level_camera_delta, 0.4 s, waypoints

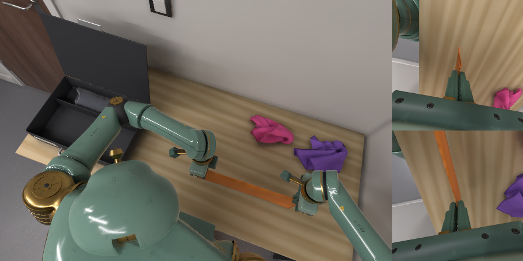R 343 864 149, 1 100 1, 32 -1 95, 4. L 44 862 250, 10 99 -4, 33 0 94, 3. Base. Camera 1838, 2 91 41, 100 -2 0

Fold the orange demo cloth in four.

R440500518500501500502 L442501522502501503497 B500500500
